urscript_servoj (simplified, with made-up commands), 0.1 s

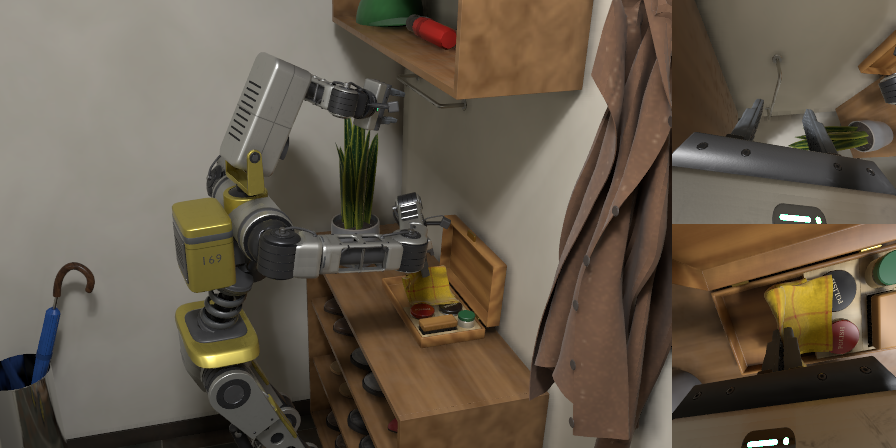R joints 81 6 -88 72 -112 85 74, 530 12 101, 24 -4 -97, -14 -99 1, 3. L joints 151 0 -99 86 77 -108 -3, 431 14 574, 85 46 -26, -30 1 -96, 56. Torso joints 404. Base. Camera -353 -1560 1054, 34 85 -41, 93 -37 -1
right: servoj([1.4199, 0.1108, -1.5319, 1.2628, -1.9589, 1.4837, 1.3003])
right: rq_move(248)
left: servoj([2.6344, -0.0062, -1.7248, 1.4989, 1.3522, -1.8854, -0.0453])
left: rq_move(126)
set_torso([0.404])
set_base([0.000, 0.000, 0.0000])

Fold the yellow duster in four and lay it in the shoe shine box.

right: servoj([1.3797, -0.0124, -1.5567, 1.1073, -1.9900, 1.4276, 1.2857])
right: rq_move(252)
left: servoj([2.6344, -0.0053, -1.7247, 1.5000, 1.3519, -1.8849, -0.0450])
set_base([0.000, 0.000, -0.0002])
